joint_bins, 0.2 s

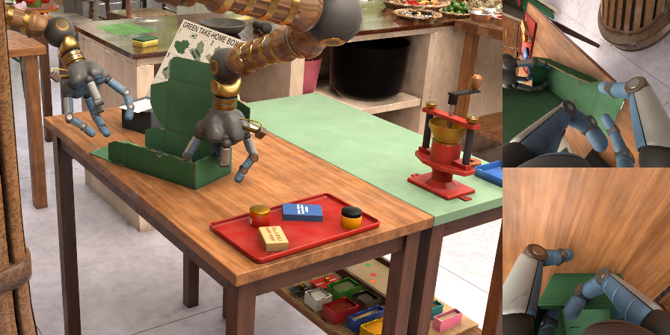R joints 26 78 -117 100 72 -64 -62, 581 -19 19, 0 4 -100, -81 59 3, 84, tips 0 -45 178, -26 -1 112, 1 59 179, -58 0 179. L joints 89 74 -117 111 107 -55 -13, 486 314 91, 3 -66 -75, -91 30 -29, 86, tips 0 45 179, -26 0 114, 0 -60 179, -59 0 179. Torso joints 414. Base. Camera -630 -1225 724, 69 63 -37, 68 -73 4

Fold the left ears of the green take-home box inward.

128 128 128 128 128 128 128 108 128 128 128 128 128 128 128 128 128 128 128 128 119 133 133 134 118 122 105 111 128 128 128 128 128 128 128 128 128 128 128 128 128 128 128 128
